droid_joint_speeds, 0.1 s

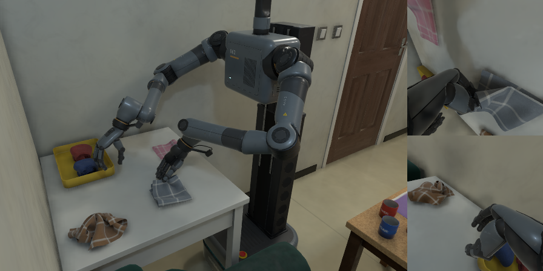R joints 53 36 -66 85 32 -57 67, 678 -51 881, 0 10 -99, 100 5 1, 42, tips 17 18 123, 26 76 125, 6 76 125, -15 76 121. L joints 36 41 -59 107 -164 64 135, 518 64 820, 76 42 -50, -6 80 59, 0, tips 14 -42 122, 24 -51 125, 6 -52 127, -13 -48 121. Torso joints 687. Base. Camera 861 925 1477, -46 -76 -46, -86 51 0

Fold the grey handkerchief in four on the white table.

[0.00, 0.00, 0.00, 0.00, 0.00, 0.00, 0.00, 0.56, 0.000, 0.000, 0.000, 0.000, 0.000, 0.000, 0.000, 0.000, 0.000, 0.000, 0.000, 0.000, 0.00, 0.00, 0.00, 0.00, 0.00, 0.00, 0.00, 1.00, -0.015, 0.190, 0.060, 0.010, -0.151, 0.030, 0.000, -0.107, 0.025, -0.010, -0.063, 0.000, 0.000, 0.000, 0.000, 0.00]
